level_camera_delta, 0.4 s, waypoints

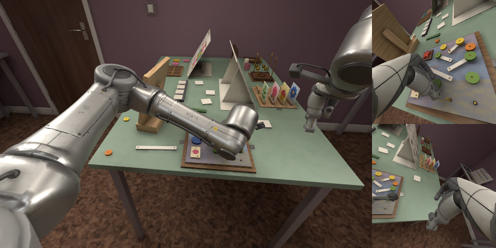R 320 283 373, 0 100 0, 55 0 84, 24, tips 15 23 122, 17 79 124, 6 47 80, -11 43 71. L 116 488 482, 0 100 0, 42 0 -91, 5, tips 17 -35 122, 18 -67 124, 7 -47 80, -11 -43 72. Base. Head 23 37. Camera 526, 0 61 79, 100 0 0

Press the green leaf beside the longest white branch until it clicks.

R500500500500500500499t500501500i500499500m500500499r499500499 L500504500500500500495t502493500i501508500m500500500r500500500 B500500500 E500500
